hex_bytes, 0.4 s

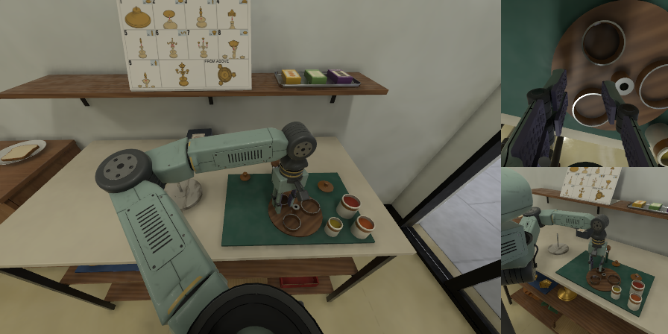R 109 480 345, 0 100 0, 95 0 31, 37. Base. Camera 553, 0 68 73, 100 0 0

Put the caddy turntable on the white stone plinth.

7BEA2D8068037FB78AB04800800800
